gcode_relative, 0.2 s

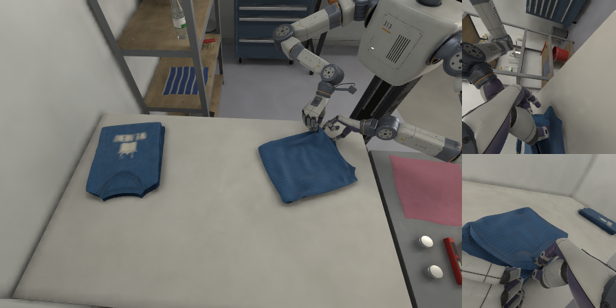R 461 58 860, -1 31 -95, 99 15 4, 1, tips 17 36 125, 22 52 126, 8 51 126, -13 47 122, -28 49 109. L 411 93 830, 63 -22 -75, 9 97 -21, 25, tips 15 -19 124, 15 -75 125, 6 -43 74, -10 -40 66, -22 -39 59. Base. Camera 1064 439 1641, -24 -48 -84, -88 48 -2

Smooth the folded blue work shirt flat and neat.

T1 G91 G1 X0.0 Y0.0 Z0.0 A0.0 B0.0 C0.0 S0.0
T2 G91 G1 X4.6 Y-1.6 Z-1.8 A0.0 B0.0 C0.0 S25.7
